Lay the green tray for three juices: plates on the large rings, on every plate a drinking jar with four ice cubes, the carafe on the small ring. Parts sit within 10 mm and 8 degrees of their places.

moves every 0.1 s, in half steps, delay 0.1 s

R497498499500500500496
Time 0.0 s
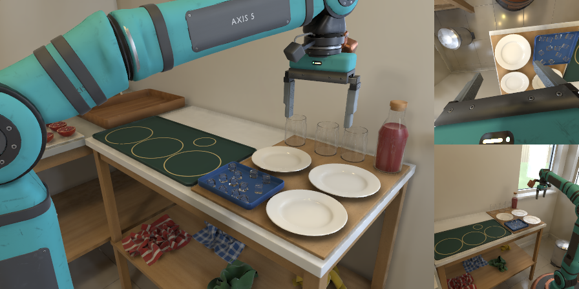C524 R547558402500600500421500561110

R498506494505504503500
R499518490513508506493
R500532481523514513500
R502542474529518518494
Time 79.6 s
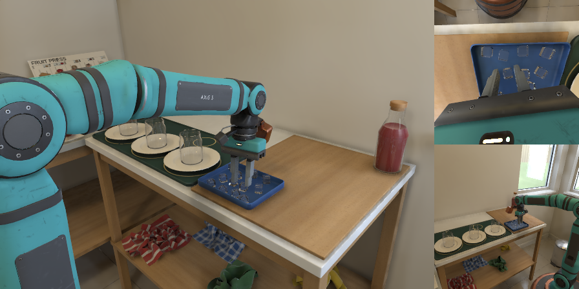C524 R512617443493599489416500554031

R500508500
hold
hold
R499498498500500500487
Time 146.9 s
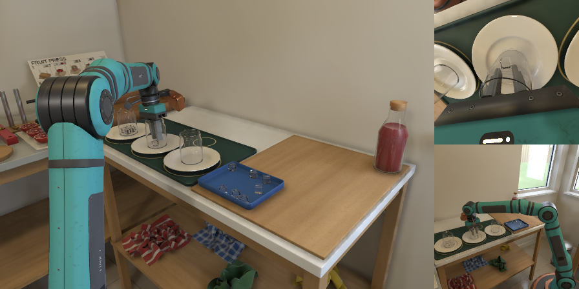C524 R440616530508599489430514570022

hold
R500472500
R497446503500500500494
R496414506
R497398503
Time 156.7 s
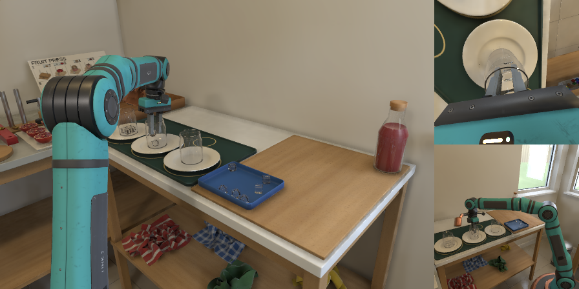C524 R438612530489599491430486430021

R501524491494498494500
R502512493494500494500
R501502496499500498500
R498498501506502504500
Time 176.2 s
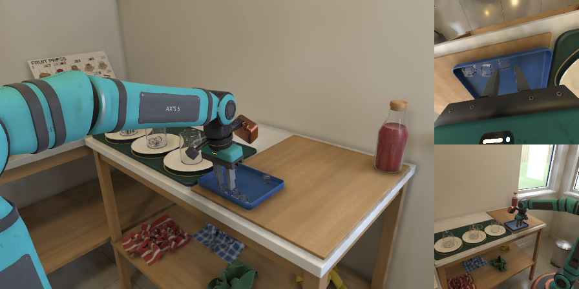C524 R501619445509599509427500569031

hold
hold
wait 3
R495470504500498500500
R487446511500492500500
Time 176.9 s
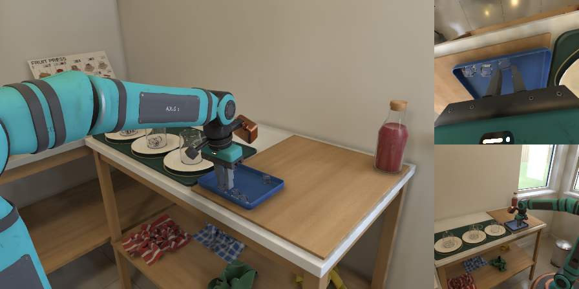C524 R501619445509599509427500569021

R461434530499480498500
R435442551497466497500
R413456569496456495500
R403466576494452496500
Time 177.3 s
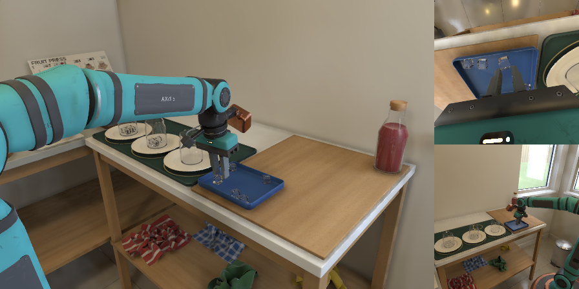C524 R497611449509599509422501562021

R402470579496452495500
R402470579496450495500
R402470581496450495500
R403472583494450496500
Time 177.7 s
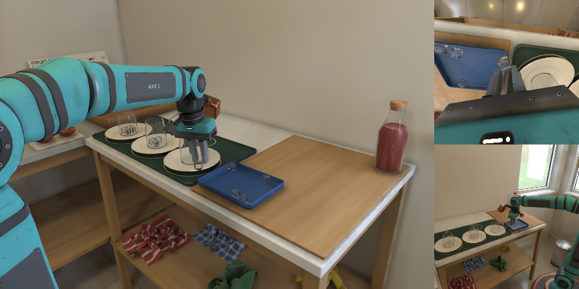C524 R482606461510599508408506540021

R408472585494450496500
R413472588494450496500
R417472593494448496500
R423472597495448497500
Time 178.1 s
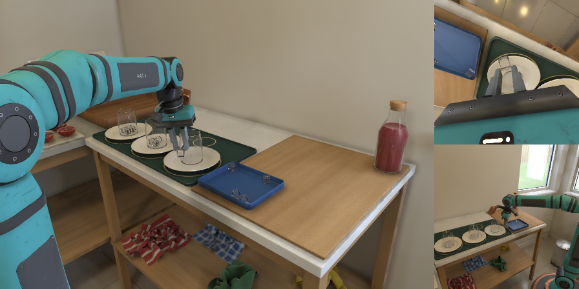C524 R468602475511599508401510513021

R428472600495450497500
R433472604497450497500
R438472607496450495500
R441474610496450495500
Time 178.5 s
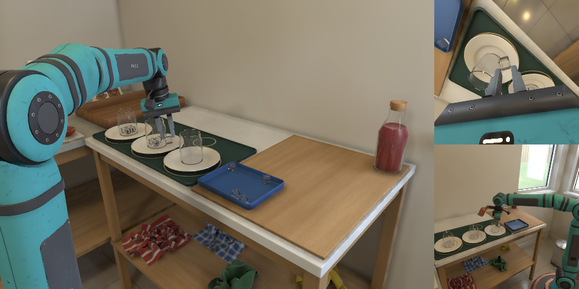C524 R456598491511599508402512485021

R444474611496450495500
R447474612494450496500
R447472612494450496500
R448472612494452496500
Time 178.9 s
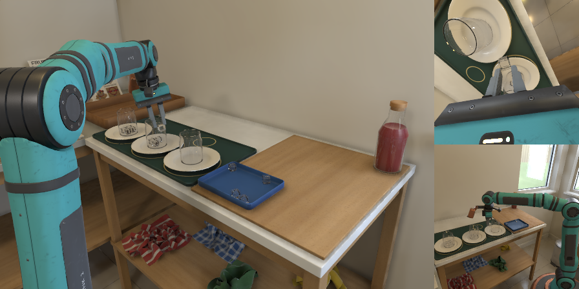C524 R447594508512599508410514458021

R451478600496454495500
R457486588496460495500
R468496563499470496500
R478504543499480498500
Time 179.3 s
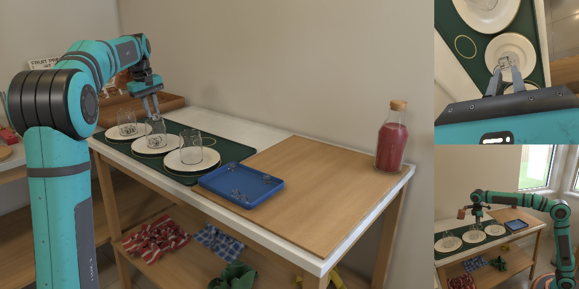C524 R439591525512599508424515437021

R489508523
R495506510
hold
hold
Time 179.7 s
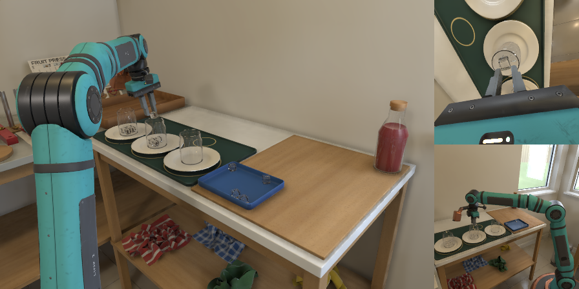C524 R436592531513599509430515430021

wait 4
R501496496
hold
hold
R506516498
R511536501
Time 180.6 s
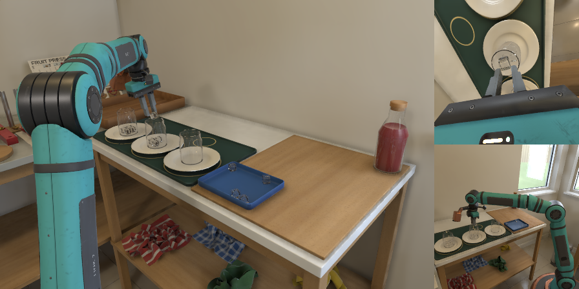C524 R436592531512599509430515430021

R517556501
R517564501
R515568499
R510566499
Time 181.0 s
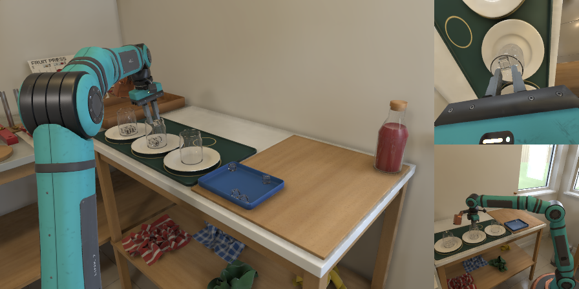C524 R439601532512599509430515430021

R508562499
R506558500
R504548501499498504500
R500538500499498511500
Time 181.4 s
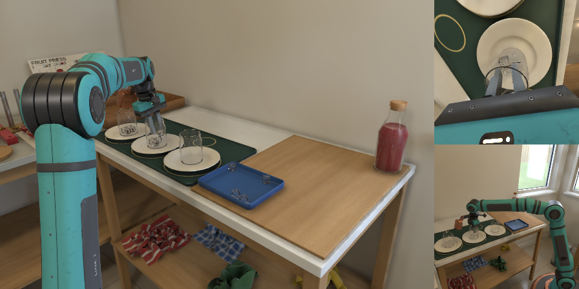C524 R440611532512599509430515430021

R496522499499498515500
R493508498499500517500
R499500498501500502500
R506498498503500489500
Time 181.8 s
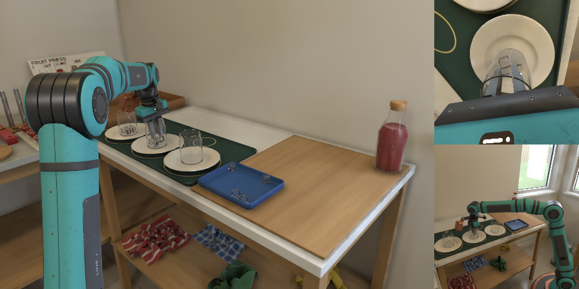C524 R439615533505600508430509429021

R509496497501500483500
R506496498
hold
hold
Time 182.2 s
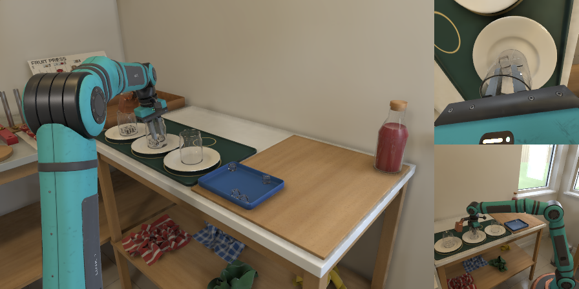C524 R440615533512599508431514429021

hold
hold
R501498497502500499510
hold
hold
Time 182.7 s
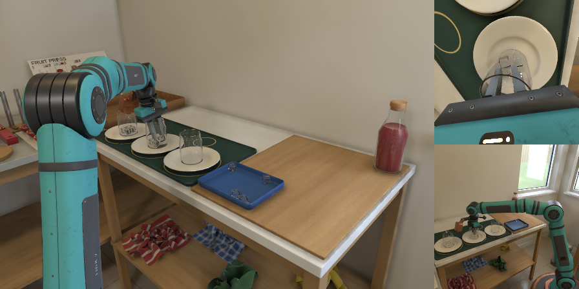C524 R440615533512599508431514429025

R501498497500500500496
hold
hold
R499496496
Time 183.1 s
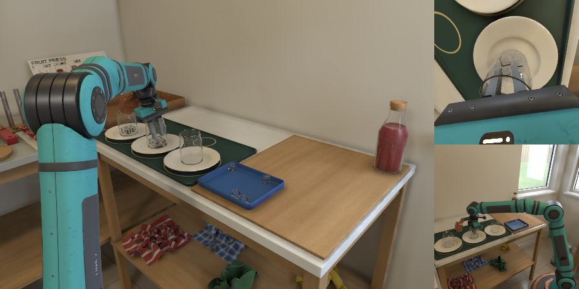C524 R441616533512599508431514430022

hold
hold
hold
R499470496
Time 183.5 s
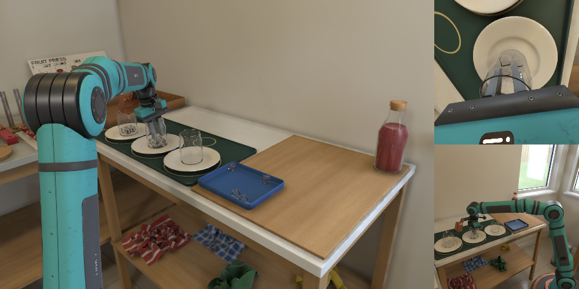C524 R440616533512599508431514430022

R496444493502502499494
R493410492
R496390489
R516380478498504501500
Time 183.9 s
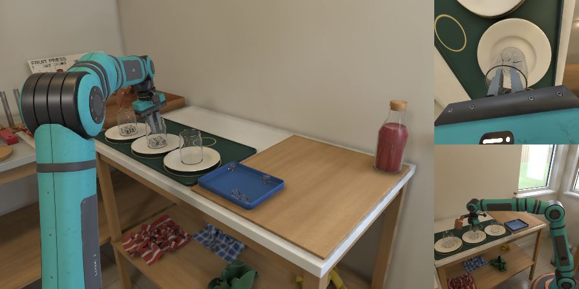C524 R440607532512599509430515430016

R537380460496510501500
R566392438496518501500
R588410421496522501500
R602430407495526504500
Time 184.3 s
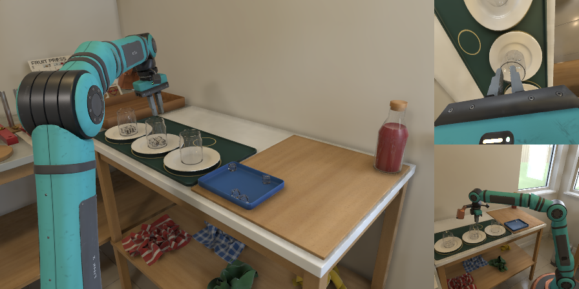C524 R446589526512599507426514434016

R610450400495528504500
R614466397493528504500
R617482394494528502504
R617496394494528502500
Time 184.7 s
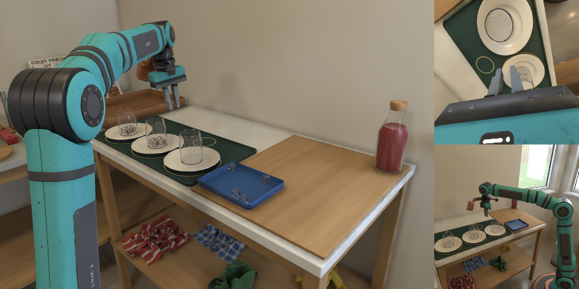C524 R463582511510599502417510445016

R617510394494528502500
R615522397494528502500
R614532397492528503505
R614538397492526503500
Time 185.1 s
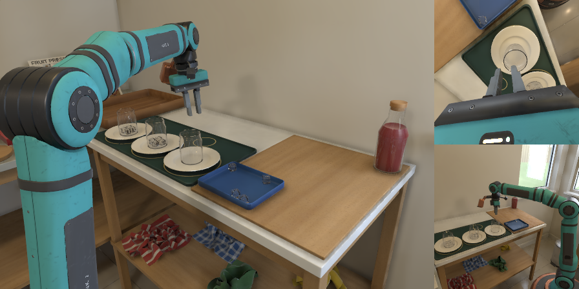C524 R481584495509600498409507458025

R612540398495526504500
R612540400495526504500
R612542400494526502500
R612542400494526502500
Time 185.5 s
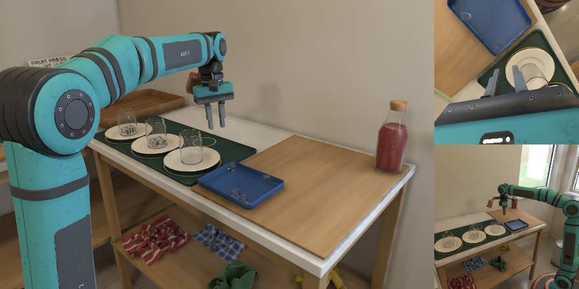C524 R498590479506600494404504472025

R612542398494526502500
R612544400494526502500
R609548403494526502500
R600556412494524502500
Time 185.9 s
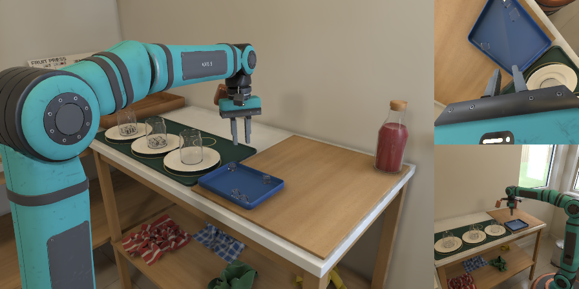C524 R516597464503599490401501486025

R582560424494520502500
R558556447496514501500
R536548467
R518534484
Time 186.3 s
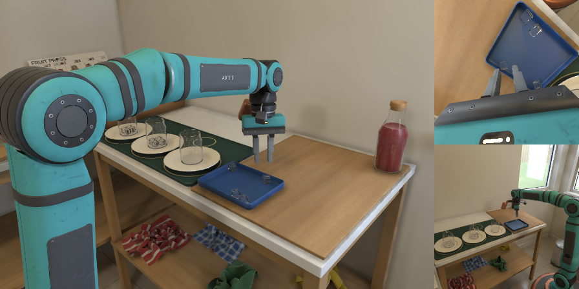C524 R529606452500599488400499497025

R506520492
hold
R499502498
hold
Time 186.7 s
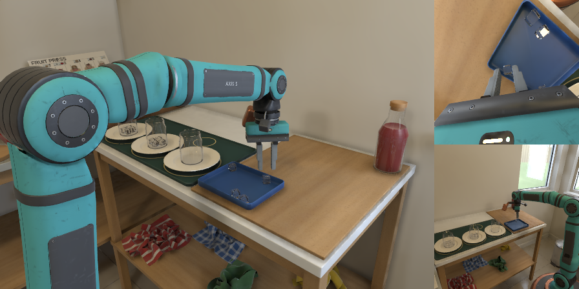C524 R530610451500599487400500497025

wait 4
R498498501
R496498501
hold
hold
hold
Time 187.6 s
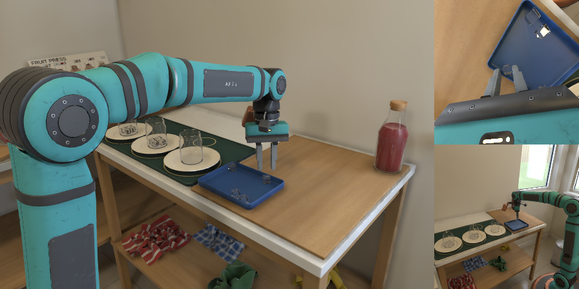C524 R530610451500599487400500497025

hold
R501518497
R502536499
R502546499
R500542500
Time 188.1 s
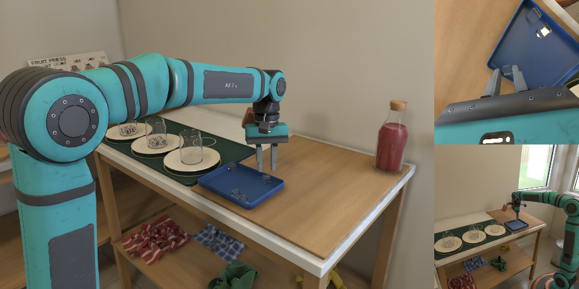C524 R530613451500599488400500497025

R499528498
R499518498
hold
hold
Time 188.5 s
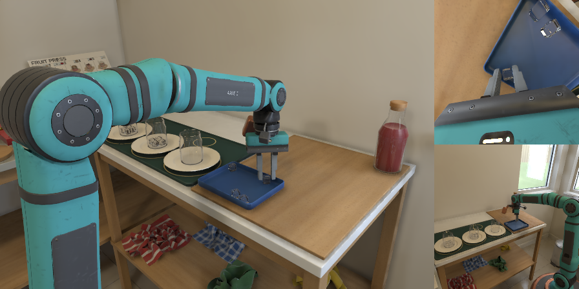C524 R530618451500599487400500497025

hold
R499498498500500500493
hold
hold
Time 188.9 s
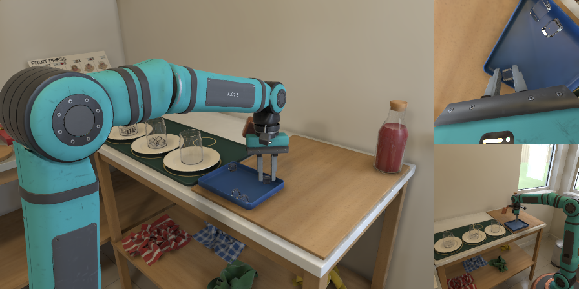C524 R530619451500599487400500497021

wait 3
R492468503500498500500
R483440512500494500500
R454420534503482503500
R424420557504472507500
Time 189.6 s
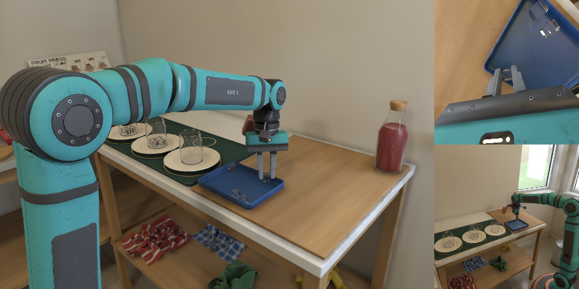C524 R530616452500599487400500496021

R401428577505462509500
R391434584504458511500
R386436588504456513500
R386438588504456513500
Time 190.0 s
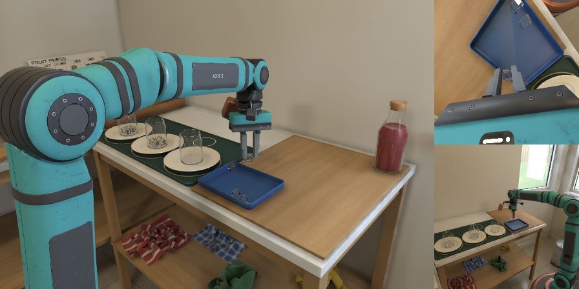C524 R517604462499599489402497479021

R384438589506456513500
R384442589506456513500
R383448591506456513500
R383456591507456515500
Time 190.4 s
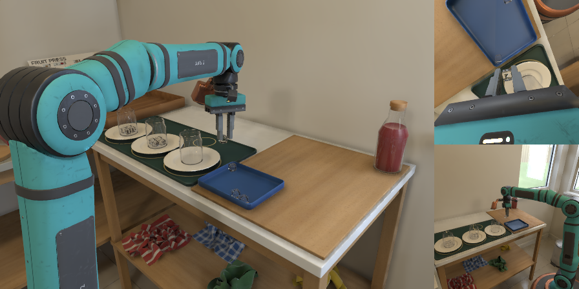C524 R500595476495599491411491456021

R388472588504458513500
R397486578504462511500
R421502560503472509500
R446514541503482508500
